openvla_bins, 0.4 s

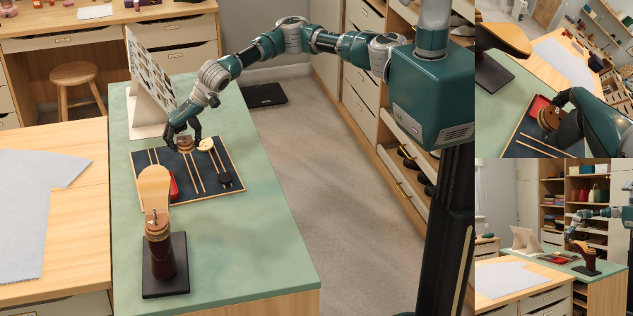R -151 -38 1766, 6 84 55, -98 15 -13, 46, tips 15 15 124, 24 76 125, 6 76 125, -10 42 56, -22 42 51. Base. Camera 1129, -6 -83 -56

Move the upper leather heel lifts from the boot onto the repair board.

136 157 196 127 120 123 83 129 128 128 128 128 128 128 128 128 128 128 128 128 128 128 128 128 128
